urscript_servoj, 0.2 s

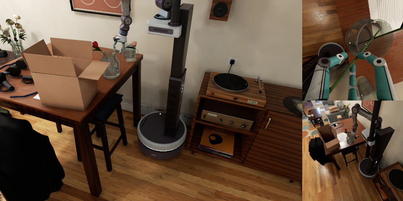R joints -45 58 125 -20 85, 311 255 1118, 21 21 -96, 76 -65 3, 27, tips 0 -20 123, 18 10 123, -17 10 123. Torso joints 981. Camera -369 1528 1729, 25 -77 -59, -94 -33 3
servoj([-0.7872, 1.0055, 2.1823, -0.3449, 1.4901])
rq_move(197)
set_thumb([0.000, -0.020, 0.123])
set_index([0.018, 0.010, 0.123])
set_middle([-0.017, 0.010, 0.123])
set_torso([0.981])

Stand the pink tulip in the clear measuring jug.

servoj([-0.7731, 1.0087, 2.1957, -0.3607, 1.4762])
rq_move(214)
set_thumb([0.000, -0.016, 0.123])
set_index([0.015, 0.008, 0.123])
set_middle([-0.013, 0.008, 0.123])
